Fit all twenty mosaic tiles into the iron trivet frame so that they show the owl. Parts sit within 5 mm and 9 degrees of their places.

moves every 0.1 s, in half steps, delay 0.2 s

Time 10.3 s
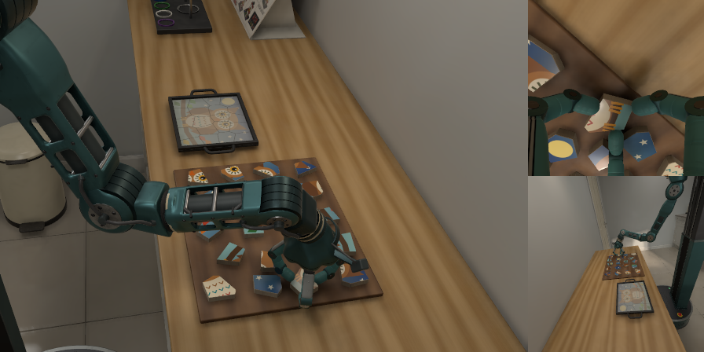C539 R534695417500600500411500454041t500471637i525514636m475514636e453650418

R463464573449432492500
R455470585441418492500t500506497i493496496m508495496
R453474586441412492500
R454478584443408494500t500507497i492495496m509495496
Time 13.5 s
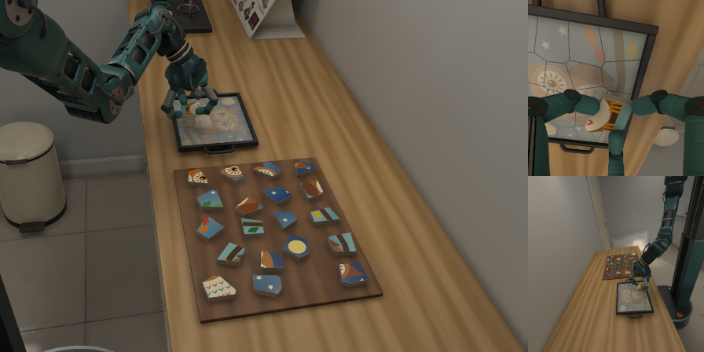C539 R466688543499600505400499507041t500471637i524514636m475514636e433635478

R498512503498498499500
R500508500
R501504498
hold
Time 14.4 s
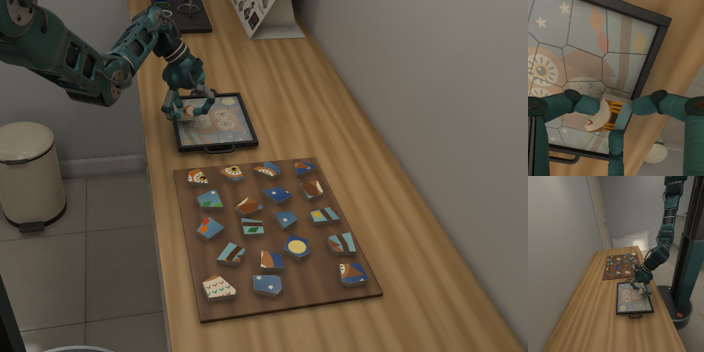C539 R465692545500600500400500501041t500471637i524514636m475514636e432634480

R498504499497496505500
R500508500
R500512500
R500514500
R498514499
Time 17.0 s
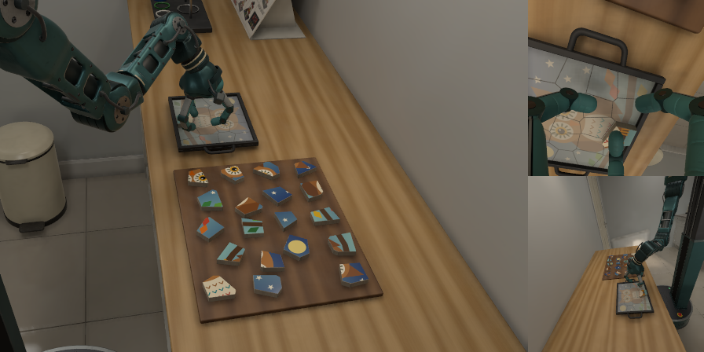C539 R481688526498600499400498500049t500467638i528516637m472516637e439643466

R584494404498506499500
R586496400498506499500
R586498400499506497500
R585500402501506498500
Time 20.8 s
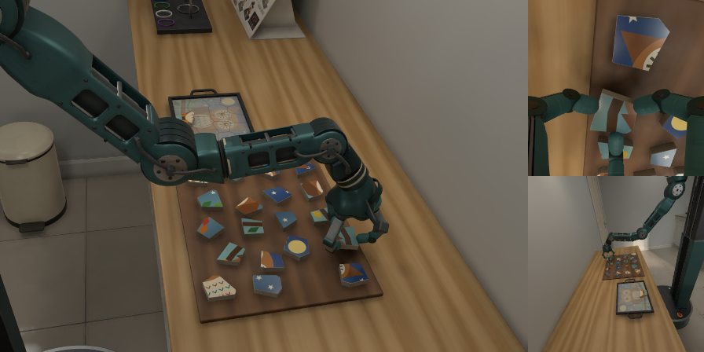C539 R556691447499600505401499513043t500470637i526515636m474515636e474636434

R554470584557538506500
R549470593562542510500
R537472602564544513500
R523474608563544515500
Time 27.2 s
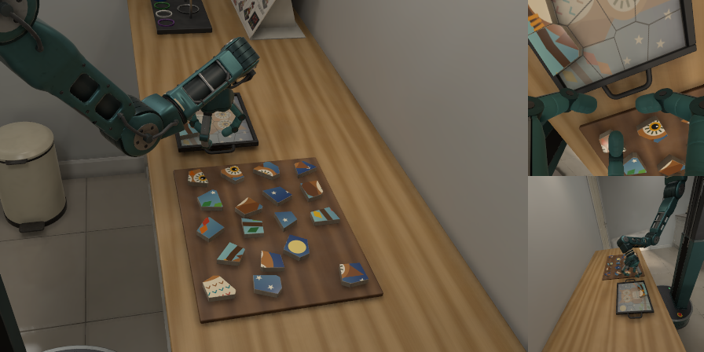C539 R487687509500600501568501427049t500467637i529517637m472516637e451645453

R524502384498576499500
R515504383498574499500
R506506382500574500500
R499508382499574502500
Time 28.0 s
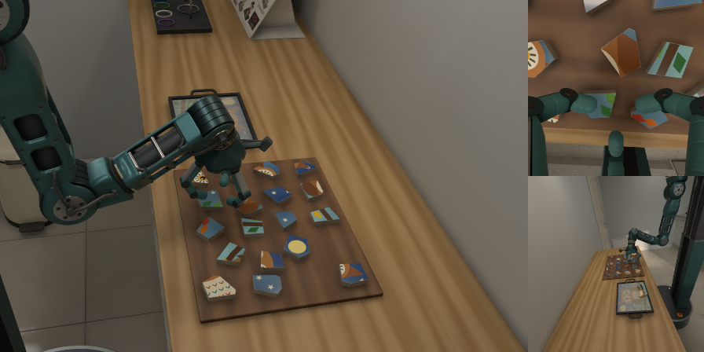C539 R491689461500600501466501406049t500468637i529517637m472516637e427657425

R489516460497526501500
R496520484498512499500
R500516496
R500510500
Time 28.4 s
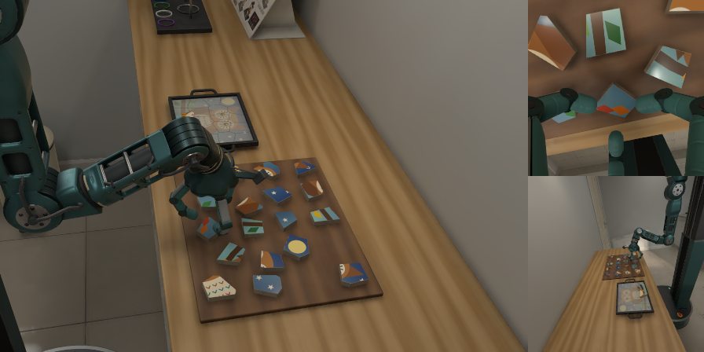C539 R489692451500600501446501416049t500468637i529517637m472516637e419658423

hold
hold
hold
R502510501
R502522501
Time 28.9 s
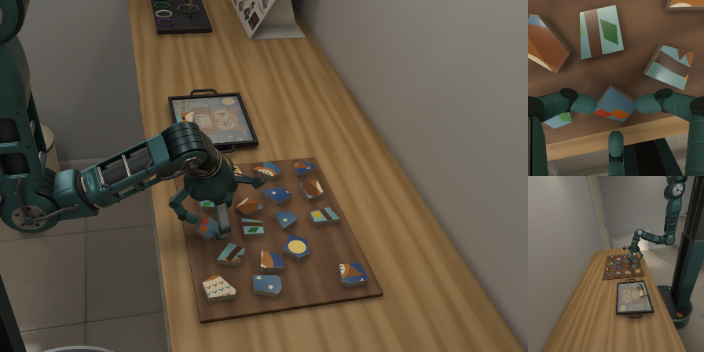C539 R489693451500600500446500416049t500468637i529517637m472516637e418658423

R500524500
R500518500t500502500i497498500m502499500
R500512500t500504500i495497500m504498500
hold
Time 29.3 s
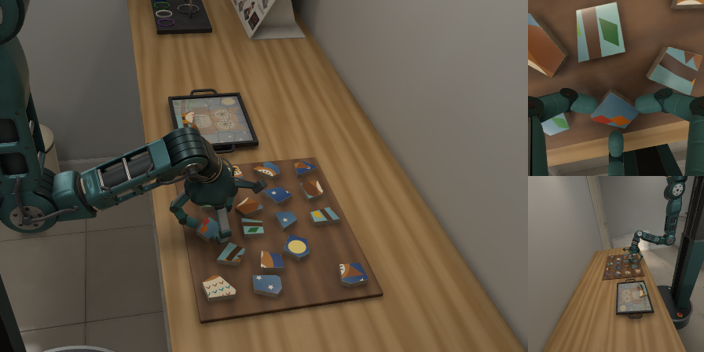C539 R489697451500600500446500416048t500468637i529517637m472516637e417658422

R500502500i495497500m505497500
Rt500502499i499499499m501500499
Rt500505498i495497497m505497497
Rt500508496i491495494m509495494
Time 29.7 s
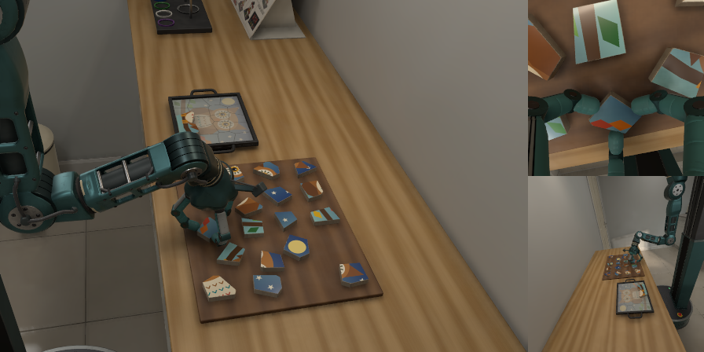C539 R489698451500600500446500416040t500472636i524514637m475514636e417658422

R500498500t500510496i488493493m512493493
R500490500
R499478502
R500464512500496500500
R499454525499488502500i487493492
R498462557499476502500t500507496m513493493
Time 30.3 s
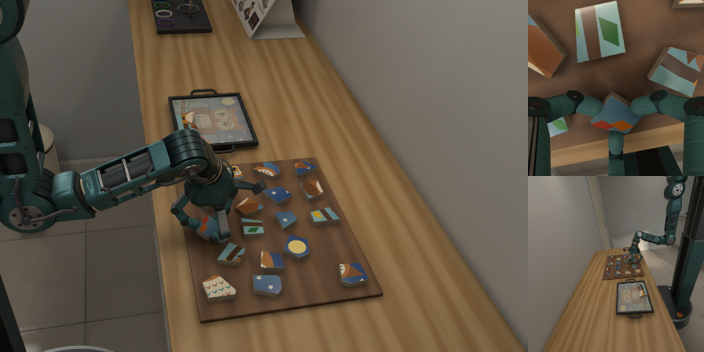C539 R489695451500600500446500416039t500474637i524514637m475514636e418658423

R495476588500464500500
R493486608500456500500
R492488617500454500500
R494490622502456501500
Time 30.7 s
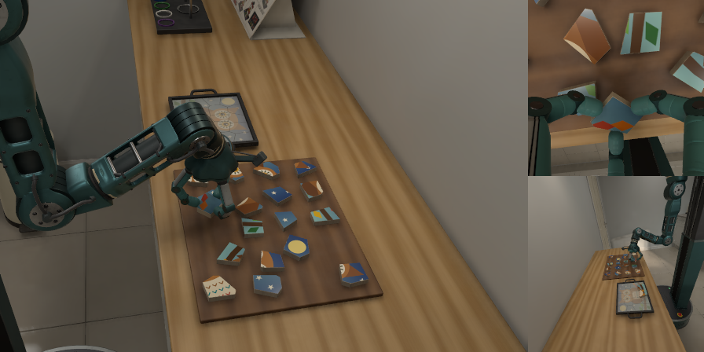C539 R488688465500600500464500407038t500475636i524514637m475515637e427657426

R494494622502458501500
R492496624502460501500i487494493m513493492
R492500624502462501500i487494493m513494492
R494504622503466499500i487494493m513494492
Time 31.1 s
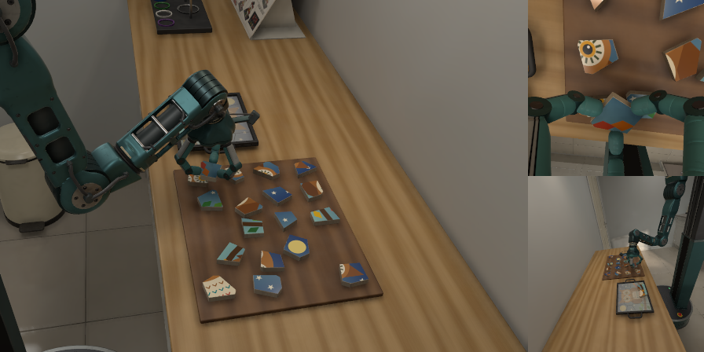C539 R486687490500600499496499400038t500475636i524514637m475515637e438654438

R493508620503468499500i487495493m514494492
R494510611503472499500i487495493m514494492
R497510594502478501500i487495493m514494492
R497512566502484501500i487495493m514494492
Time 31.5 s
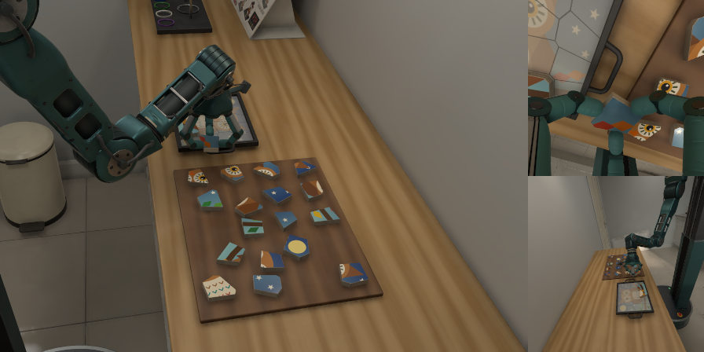C539 R484688516500600499520499402038t500475636i524514637m475515637e445647454

R498512541503490499500i487495493m514494492
R500514519i487495493m514494492
R501510505i487495493m514494492
R500508500t500506497i487496493m514494492
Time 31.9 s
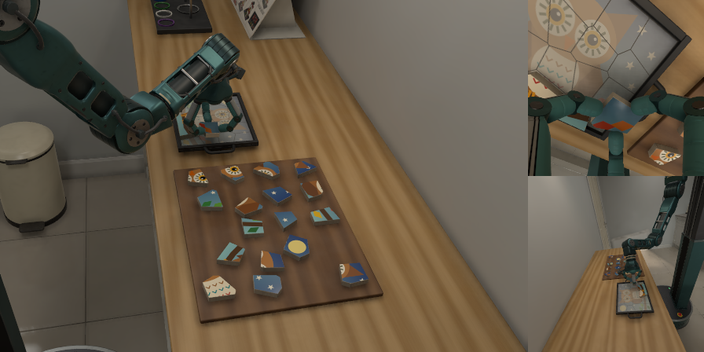C539 R483690529500600499531499405038t500475636i524514637m475515637e448643461

Ri487496493m515494492
R500502500i486496493m515494492
Ri486496493m515494492
Ri486496493m515495492
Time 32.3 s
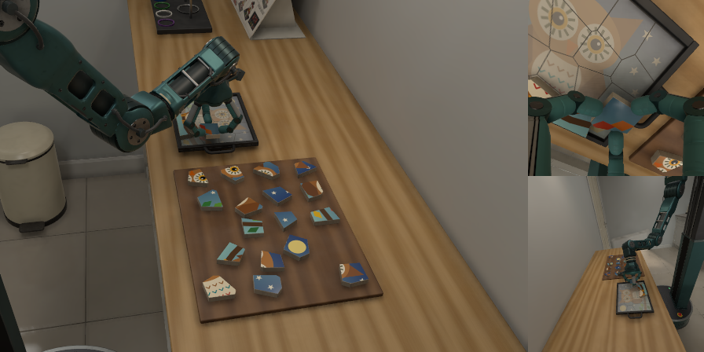C539 R483692529500600500530500405038t500475636i524514637m475515637e448643461

Ri486496493m515495492
R500500500i486496493m515495492
R501502503497498498500i486496493m515495492
R501506505493498496500i486496493m515495491
R501508505t500505497i486497493m515495491
R501512503i486497493m515495491
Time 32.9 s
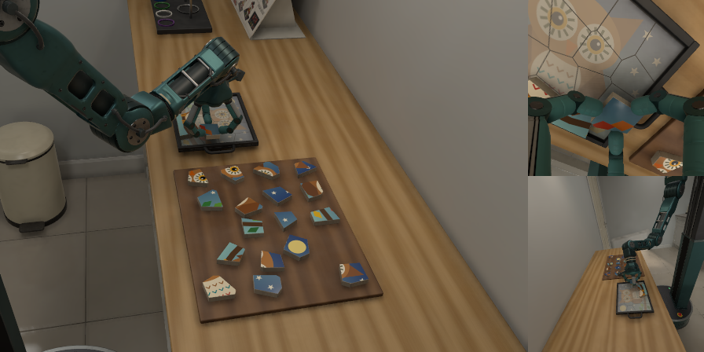C539 R483692530501600499531498405038t500475636i524514637m475515637e448642462

R500514500i486497493m515495491
R499514497i486497492m515495491
R499512497i486497492m515495491
R500508500t500504498i489497495m512496494
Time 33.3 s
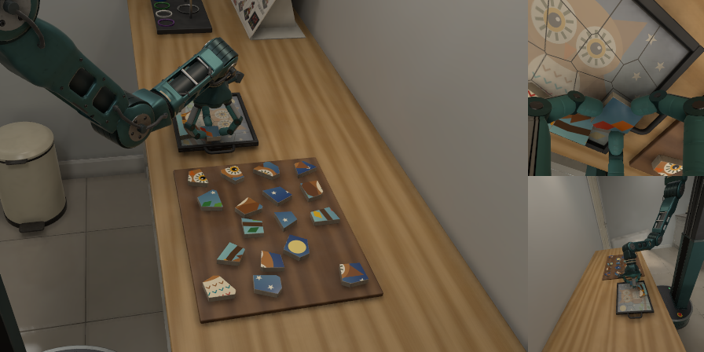C539 R483695530502600497531497405038t500475636i524514637m475515637e448642462

Rt500501499i496499498m504499498
R500502500t500499500i501500500m499500500
Rt500498500i501501500m499501500
Rt500498500i502501500m498501500
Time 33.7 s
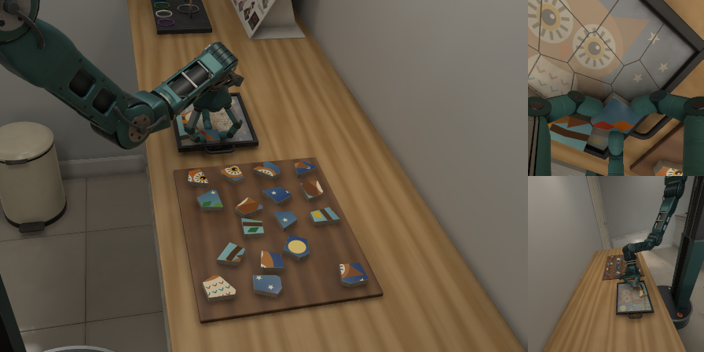C539 R483697530502600497531497405038t500475636i524514637m475515637e448642462

R500500500t500497500i503502500m497502500
Rt500496500i503502500
Rt500496500m499500500
hold
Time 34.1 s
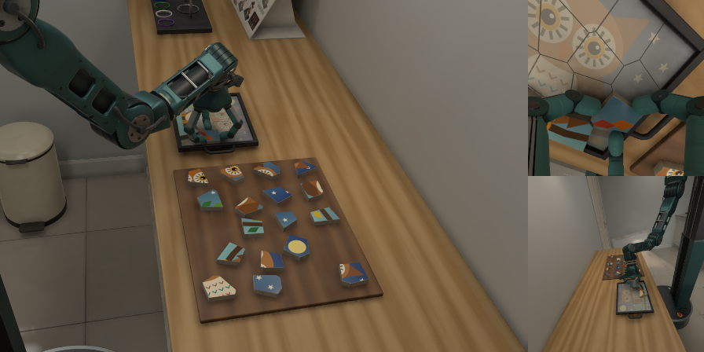C539 R483697530502600497531497405045t500471636i527515637m472516637e448642462

hold
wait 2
R500488500
R502478497
R505470480500504500500
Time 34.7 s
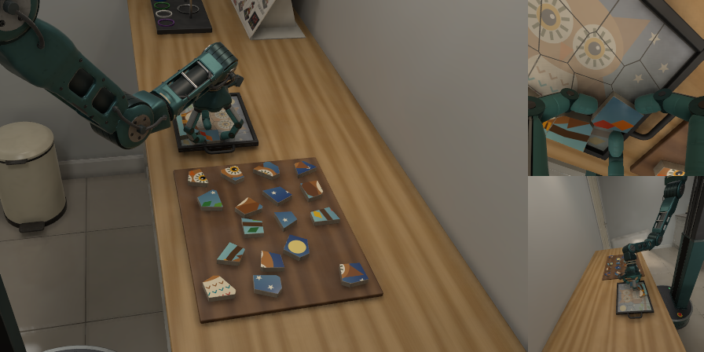C539 R483697530502600497531497405047t500468636i528516637m472516637e448642462

R512470458500510500500t500498502i502501502m499501502
R520474428500516500500
R528482404500522500500
R531488388500528500500t500499501
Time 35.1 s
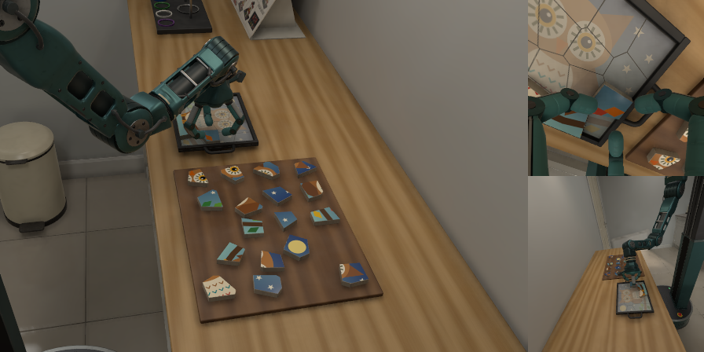C539 R485690524502600498527497404049t500468637i529516638m471517638e447645457

R533488380500532500500
R534490378500534500500
R535492381500536500500
R535494381500536500500
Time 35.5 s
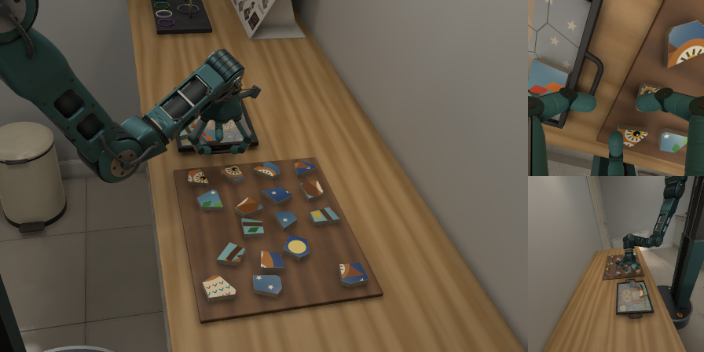C539 R492687500502600498506498400051t500466639i529517639m471517639e443651442

R534496378500538500500
R534500378500540500500
R534502378500542500500
R536504379500544500500
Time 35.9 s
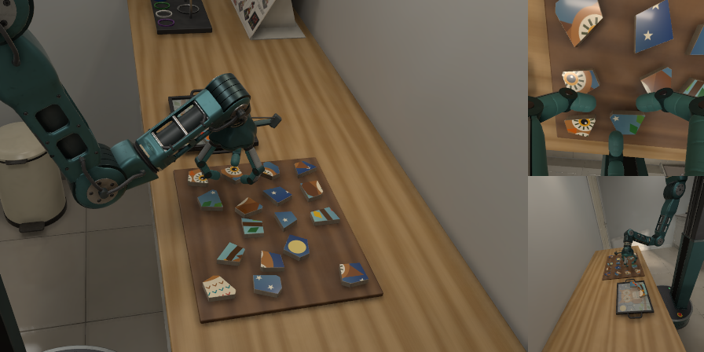C539 R499686475501600499479500402051t500466639i529517639m471517639e439654431

R535506381499544502500
R536508379497542501500
R535510381498542499500
R535512385500542500500
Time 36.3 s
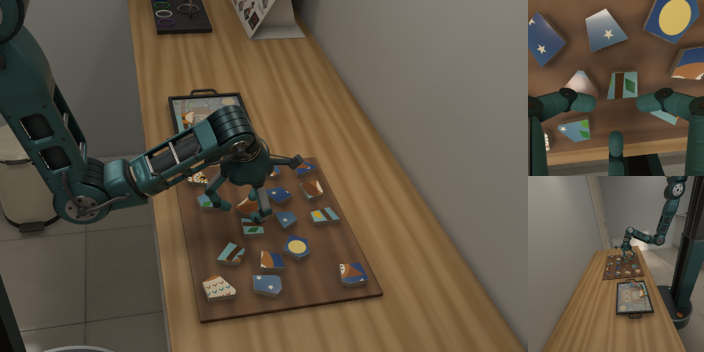C539 R507687449500600500449500414051t500466639i529517639m471517639e438655425

R530512392500538500500
R526512411498530499500
R521512431498524499500
R512516461497514501500
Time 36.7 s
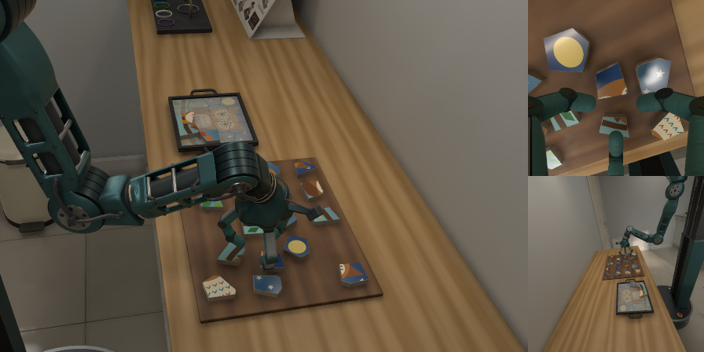C539 R514690426500600501427501432051t500466639i529517639m471517639e440655420

R505518484
R501514498
R500508500
hold
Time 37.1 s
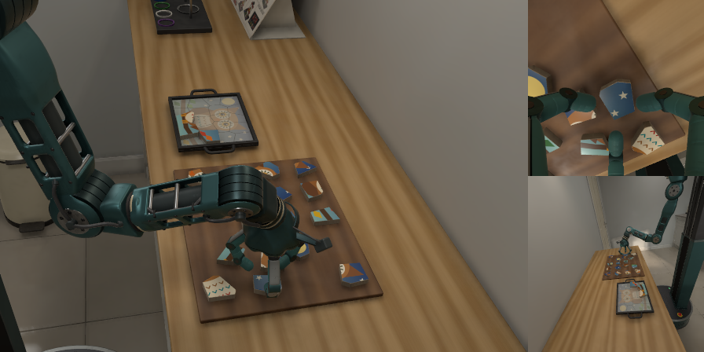C539 R516693418500600500421500439051t500466639i530517639m471517639e441655419

hold
hold
R499512502
R501522503
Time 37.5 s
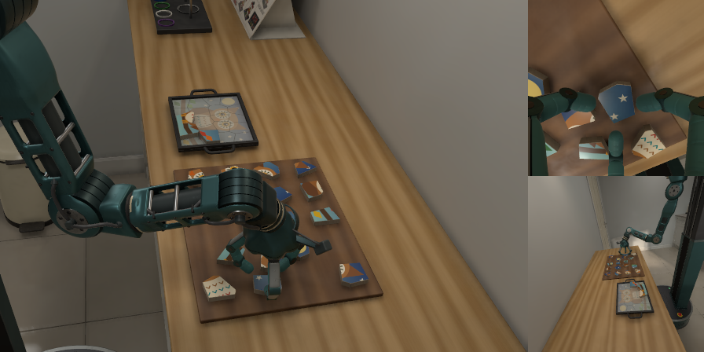C539 R516694418500600500421500438051t500466639i530517639m471517639e440655419

R501522503
R500518500t500503498i497498498m502499498
R500512500t500505498i495497498m504498498
R500506500
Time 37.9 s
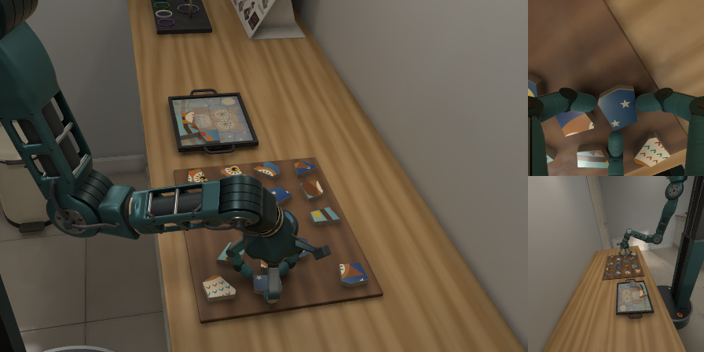C539 R516697419500600500421499438051t500466639i529517639m471517639e440655419

Rt500501500i498499499m502499499
R500502500t500504499i494496498m506496498
Rt500507497i489494495m511494495
Rt500508496i488493494m512493494
Rm511494495
Rt500508497
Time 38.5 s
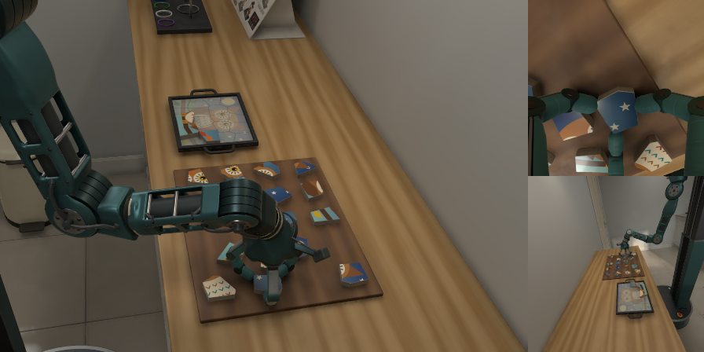C539 R516698419500600500421500438046t500469637i527516637m473516637e439655419

hold
hold
R500490500
R499478502
R498462511500496500500
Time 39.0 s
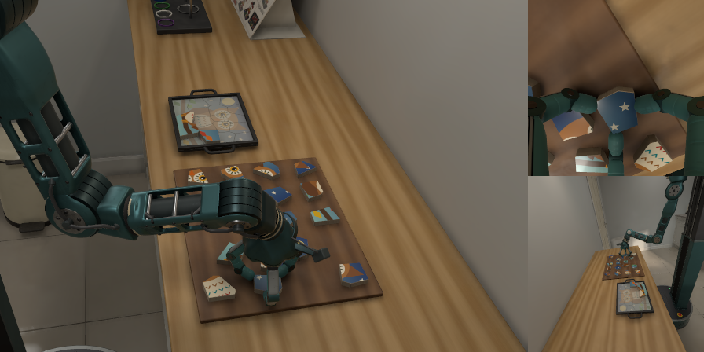C539 R516698419500600500421500438046t500468638i527516637m474515637e439655419

R496454526500488500500
R489462557500472500500
R482478587502458501500
R479488609502448501500
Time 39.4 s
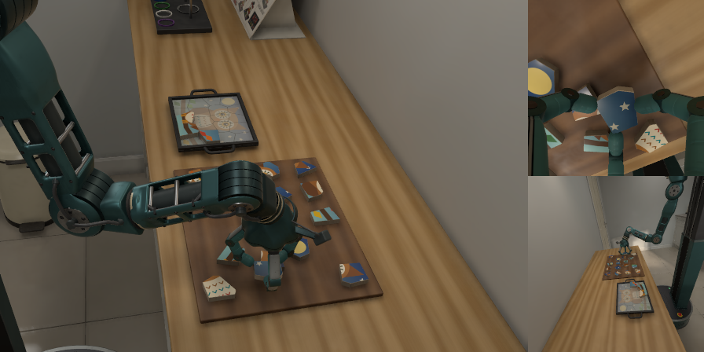C539 R515690425500600500428500431046t500468638i527516637m474515637e441655420

R476490616500444500500
R477490619500444500500
R477492619502444501500
R477494619502442501500
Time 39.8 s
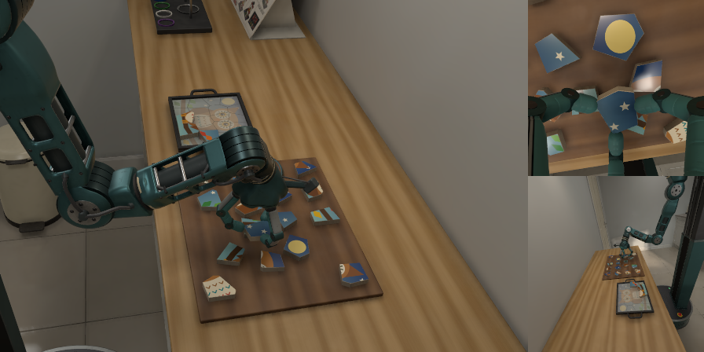C539 R510688448500600499460499408046t500468638i527516637m474515637e442654425

R475496618502444501500
R477496619503444499500t500509496i490493495m509494496
R475498618502446501500
R475500618502448501500
